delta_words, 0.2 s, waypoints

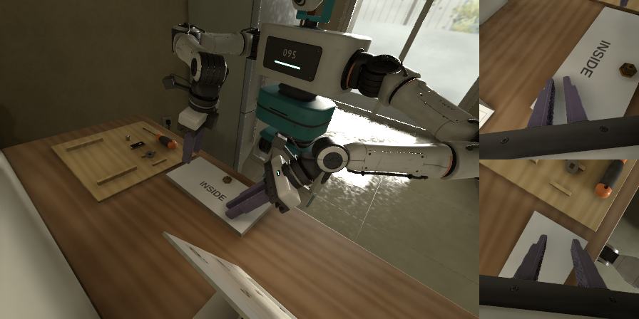R -102 360 530, -19 97 17, 31 -10 94, 43. L 27 404 366, -70 71 0, 0 0 100, 16. Base. Camera 438, 6 57 82, 99 -11 0

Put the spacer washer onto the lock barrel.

R left 63 down 2 away 21 tipaway 2 cw 9 tipleft 9 L right 2 down 8 tipright 1 B500500500
